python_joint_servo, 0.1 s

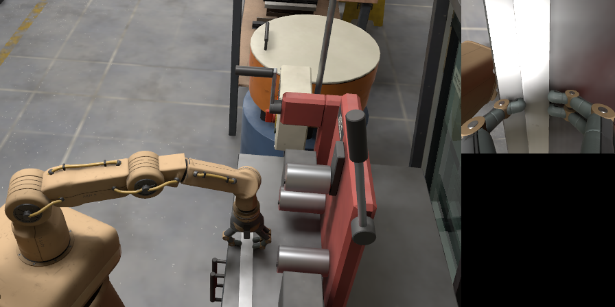R joints 54 74 37 -19 75 -11, 330 -364 861, 7 -5 -100, 42 -91 7, 24, tips 0 -22 108, 10 17 108, -10 17 108. Torso joints 464. Camera -421 -660 1891, 67 31 -67, 45 -89 3
arm.servo_j([0.946, 1.299, 0.650, -0.339, 1.317, -0.188])
arm.gripper.move(0.024)
arm.move_thumb(0.000, -0.022, 0.108)
arm.move_index(0.010, 0.017, 0.108)
arm.move_middle(-0.010, 0.017, 0.108)
torso.move(0.464)

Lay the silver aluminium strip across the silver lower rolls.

arm.servo_j([0.943, 1.242, 0.697, -0.343, 1.318, -0.184])
arm.gripper.move(0.009)
arm.move_thumb(0.000, -0.007, 0.100)
arm.move_index(0.010, 0.006, 0.103)
arm.move_middle(-0.010, 0.006, 0.103)
